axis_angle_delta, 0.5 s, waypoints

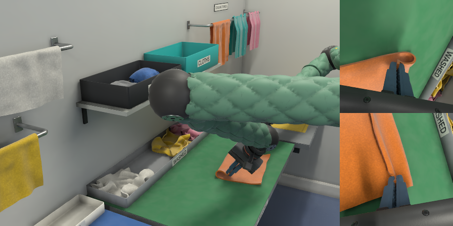R 593 -176 29, 47 48 -74, 85 0 53, 3. L 566 41 31, 57 -10 -81, 82 0 58, 3. Base. Camera 207 1148 684, 45 -82 -34, -88 -48 -1

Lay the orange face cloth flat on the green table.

right position: 0.6 -0.2 0.0; rotation: -0.79 -0.32 -0.52 0.5; gripper: 0.3
left position: 0.0 0.2 -0.1; rotation: 0.92 0.35 0.16 0.4; gripper: 0.3
base: 0.0 0.0 0.0
